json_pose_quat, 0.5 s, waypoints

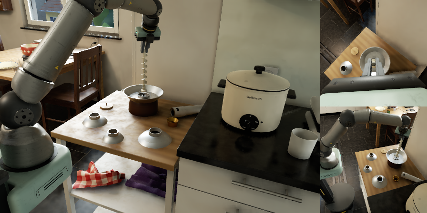R 686 -95 1149, 33 33 -88, 71 -70 0, 11. Base. Camera -418 -610 1411, 85 32 -42, 37 -93 4
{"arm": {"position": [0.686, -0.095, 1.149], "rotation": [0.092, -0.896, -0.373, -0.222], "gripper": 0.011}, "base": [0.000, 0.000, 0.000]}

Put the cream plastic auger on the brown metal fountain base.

{"arm": {"position": [0.686, -0.093, 1.133], "gripper": 0.000}}
